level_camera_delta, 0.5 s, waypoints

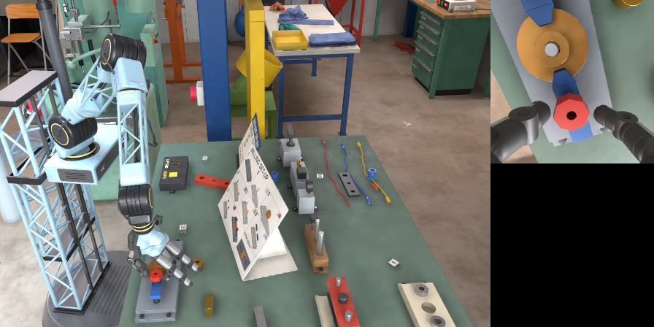R -300 1005 982, 6 100 -2, 96 -7 -28, 47, tips 0 -36 175, 30 125 157, 0 34 178, -30 125 157. Base. Camera 1103, -1 53 85, 100 2 0

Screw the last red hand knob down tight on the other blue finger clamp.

R499500498500385501490t500504500i500499501m500494500r500500500 B500500500
